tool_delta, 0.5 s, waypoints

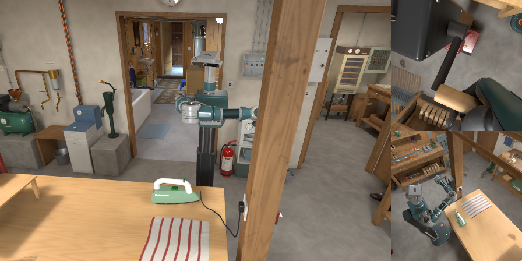R 448 533 965, 88 21 -43, -23 97 2, 0, tips 18 38 124, 20 47 119, 6 35 98, -10 32 91, -19 34 83. Camera 939, 1 42 91, 100 -2 0

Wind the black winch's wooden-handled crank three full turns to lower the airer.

R543499391499500500500t501507499i498486490m500499498r501498497l502499500
